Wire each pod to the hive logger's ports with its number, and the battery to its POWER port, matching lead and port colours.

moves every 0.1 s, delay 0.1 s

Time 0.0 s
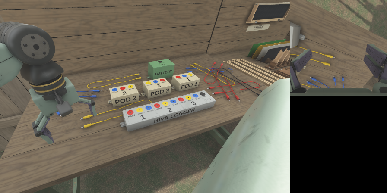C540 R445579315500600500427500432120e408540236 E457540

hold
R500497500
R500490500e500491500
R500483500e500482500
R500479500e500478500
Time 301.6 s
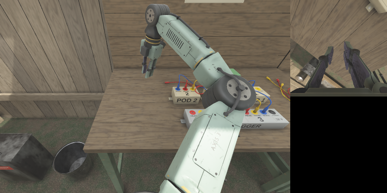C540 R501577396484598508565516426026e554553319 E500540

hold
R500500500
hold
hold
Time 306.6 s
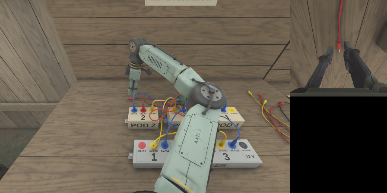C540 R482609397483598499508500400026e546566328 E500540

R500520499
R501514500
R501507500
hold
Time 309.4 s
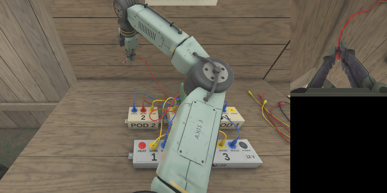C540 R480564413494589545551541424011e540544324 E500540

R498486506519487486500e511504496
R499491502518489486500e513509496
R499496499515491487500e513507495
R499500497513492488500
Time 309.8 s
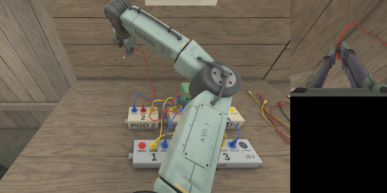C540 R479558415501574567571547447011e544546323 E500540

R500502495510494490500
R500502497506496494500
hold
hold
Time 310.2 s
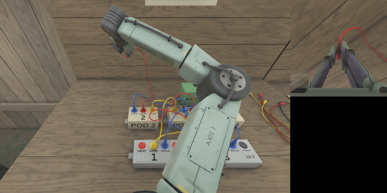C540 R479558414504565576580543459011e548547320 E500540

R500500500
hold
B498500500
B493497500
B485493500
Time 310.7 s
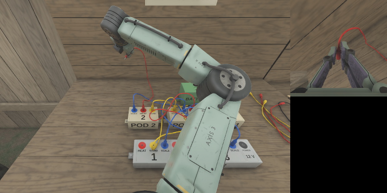C540 R479559414504565576580543459011e548547320 E500540

B476488500
B467484500
B460481501
B453477501
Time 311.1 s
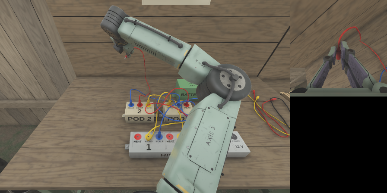C540 R479559414504565576580543459011e547547322 E500540

B448475501
B443472501
B442472501
B438470501
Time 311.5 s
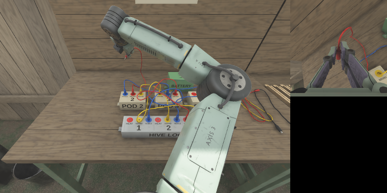C540 R479558414504565576580543459011e547547324 E500540

B438470500
B438470500
B439470501
B442472501
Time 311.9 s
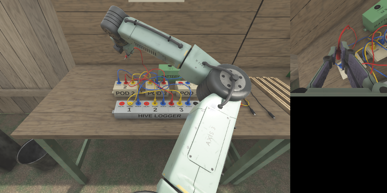C540 R479559414504565576580543459011e547547324 E500540

B446474501
B450476501
B457479500
B463482500
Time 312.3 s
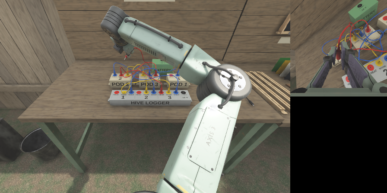C540 R479558414504565576580543459011e547547323 E500540

B470486500
B478490501
B487494500
hold
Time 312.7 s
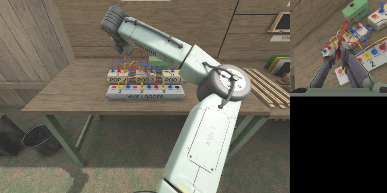C540 R479558414504565576580543459011e548547321 E500540

hold
hold
hold
hold
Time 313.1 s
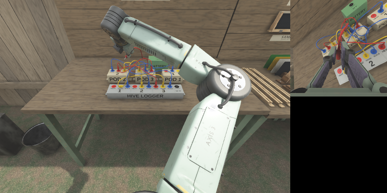C540 R479559414504565576580543459011e549547320 E500540

hold
R500501499501500499500
R500504496505497494500
R500508491511495488500
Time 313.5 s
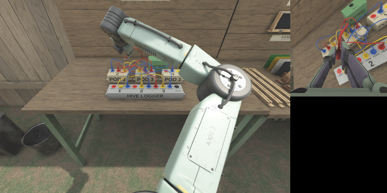C540 R479559413504564577581542460011e549547320 E500540

R501515486515494483500
R501523482516493480500e516508491
R502530480516494478500e513515496
R503536481516496478500e508513499
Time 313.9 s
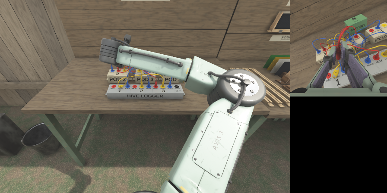C540 R479566407511543589594526476011e554548316 E500540

R503543484516498478500
R504545491514499480500
R505543503508499488500
R506539514
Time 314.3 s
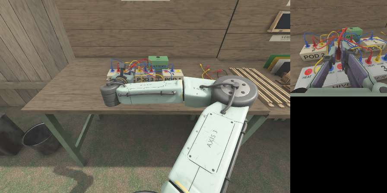C540 R481585402517519597598501482011e556553318 E500540

R506527521
R505516523
R503507515
R501502504500500500500
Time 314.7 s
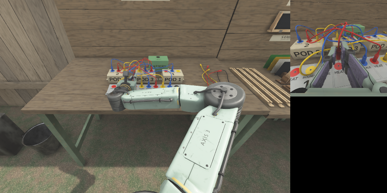C540 R483595410517518597598500482011e555560320 E500540

hold
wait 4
R499500501
hold
hold
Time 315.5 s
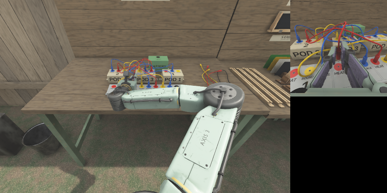C540 R483595411517517597598500482011e554561321 E500540

hold
R500506500500500499500
R500512500500500498500
R500513500
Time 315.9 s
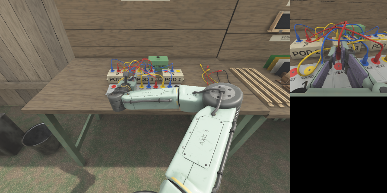C540 R483597411517517597598499483011e554561321 E500540

R500512500500500499500
R501510500
R500507500
R500504500499500500500
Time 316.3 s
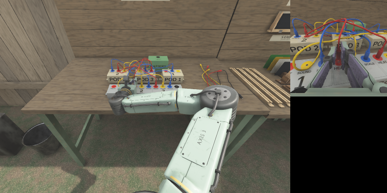C540 R483602411518517597598498483011e554564322 E500540

hold
R500502500
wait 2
R500506500
R500510501498500501500
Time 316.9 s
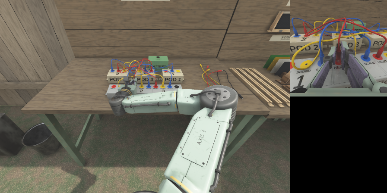C540 R483602411518517597598497483011e554564322 E500540

R500514501496500501500e499501501
R500516501495500501500
R500516501
R500513501
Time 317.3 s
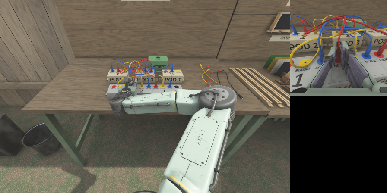C540 R483605411518519597598498482011e553565323 E500540

R500505500499500500500
R500500500501499500500
R500498500
R500498500500500500500
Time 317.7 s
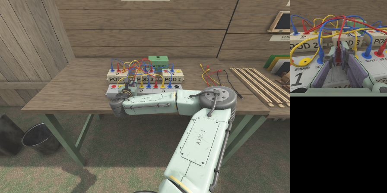C540 R483605411517518597599498483011e553565322 E500540

hold
hold
R500498500501500500515
hold
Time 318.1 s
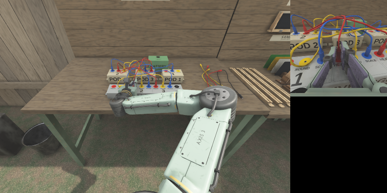C540 R483605410517518597598498483011e554565322 E500540

hold
hold
hold
hold
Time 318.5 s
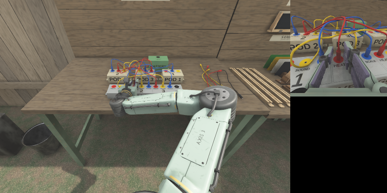C540 R483604411517517597598498483026e553565322 E500540

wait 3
R498494489
R497487477499500500500
R499477469495500500500
R504471469491501501500
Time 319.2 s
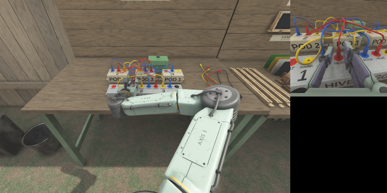C540 R483601406517518597599498483026e554563321 E500540

R509468476487501502500
R514470485484501503500
R519472492481501503500
R523474496481502504500e515490479
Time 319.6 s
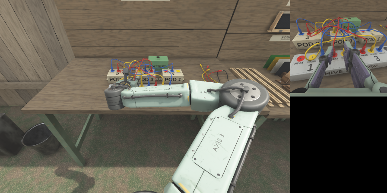C540 R486589396517535592598497482026e561553313 E500540

R525478499483505509500e514509488
R525483502486509515500
R523488503489513518500
R521490503491515519500
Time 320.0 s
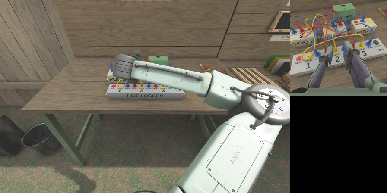C540 R496579395517559579597506475026e566553306 E500540

R520492503493517519500
R521494504493519519500
R521495504493520519500e500500500
R521496504493520518500e500495498
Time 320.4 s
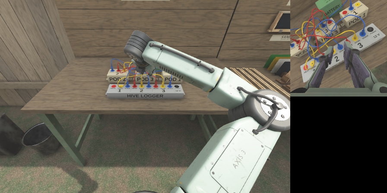C540 R505575396516573567583527451026e568556307 E500540

R520497503494520516500e500497499
R520498503494521516500
R519499504494522515500
R520500504494523514500
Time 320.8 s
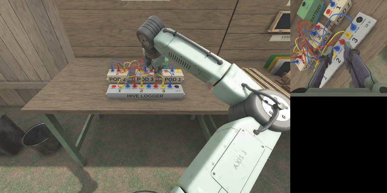C540 R514574398514583555555540426026e568555306 E500540

R520501503495523514500
R520501502495524513500
R519502503494524512500e496498504
R518503503494524511500e496496503
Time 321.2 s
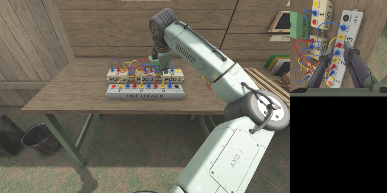C540 R523574399512590543517540410026e566557308 E500540

R516503502495522509500
R515503502496520508500e497496502
R513503502497518507500e497495502
R511503501497515505500e498497501
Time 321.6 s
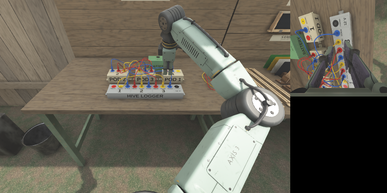C540 R530576400510594531480533408026e565556310 E500540

R506502500498509503500
hold
hold
hold
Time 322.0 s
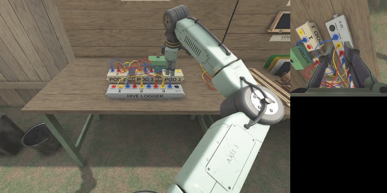C540 R533577400510596527465529411026e564555310 E500540

B502499500
B506496500
R500500501 B513490500
B519485500
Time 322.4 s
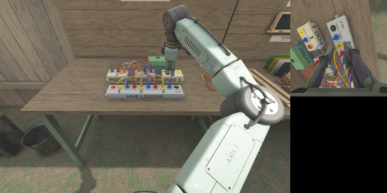C540 R533576400510596527465529411026e564555310 E500540

B526480500
B531475499
B536471499
B542467500
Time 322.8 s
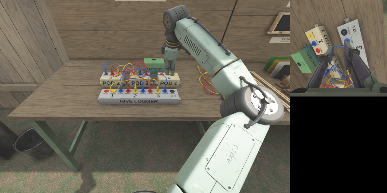C540 R533576400510596527465529411026e563555309 E500540

B546464500
B550461500
B552459499
B553458499
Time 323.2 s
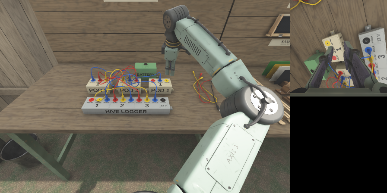C540 R533577400510596527465529411026e562555307 E500540

B554458499
B555457500
B555457500
B552458499
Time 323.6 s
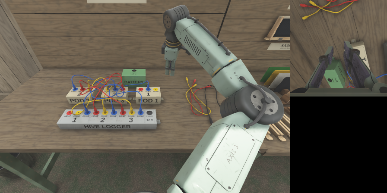C540 R533577400510596527465529411026e562555307 E500540

B551459499
B547463499
B545465500
B541468500
